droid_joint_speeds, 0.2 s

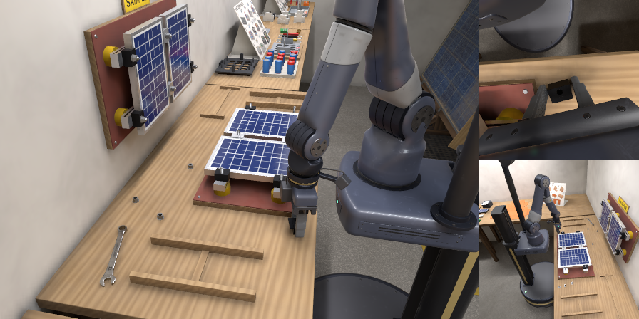R joints -41 34 125 0 20 28, 264 179 16, 0 0 -100, -23 97 0, 43. Torso joints 533. Base. Camera 258 873 604, 17 -84 -52, -98 -21 1

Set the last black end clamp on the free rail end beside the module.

[0.00, 0.00, 0.00, 0.00, 0.00, 0.00, 0.74, 0.000, 0.000, 0.000, 0.00]
